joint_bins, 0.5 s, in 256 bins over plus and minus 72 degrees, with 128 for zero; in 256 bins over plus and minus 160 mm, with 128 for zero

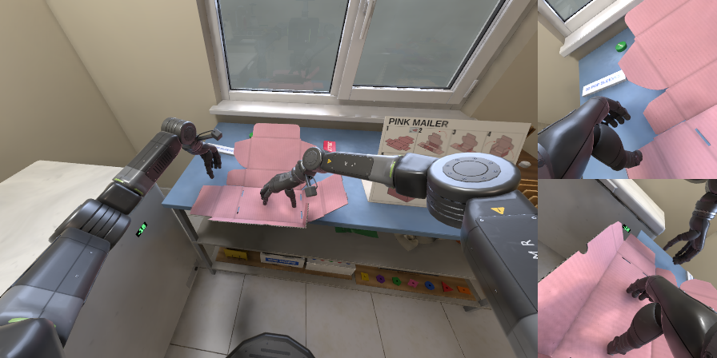R joints 96 13 -115 63 -43 42 119, 556 23 16, 1 1 -100, 4 100 1, 89, tips 16 -6 125, 21 98 126, 5 96 124, -13 99 122, -28 99 105. L joints 68 33 -44 64 53 -77 21, 653 282 67, -17 -13 -98, -98 -1 17, 57, tips 15 -11 125, 21 -83 126, 4 -83 125, -13 -84 122, -28 -86 109. Torso joints 232. Base. Head 6 38. Camera 125 10 544, 72 8 -69, 11 -99 -1

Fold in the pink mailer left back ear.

128 128 128 128 128 128 128 237 127 129 128 128 128 128 127 131 129 128 128 128 128 128 128 128 128 128 127 128 128 128 152 128 128 128 128 128 128 128 128 128 128 128 128 128 128 128 128 128 128 128 128 128
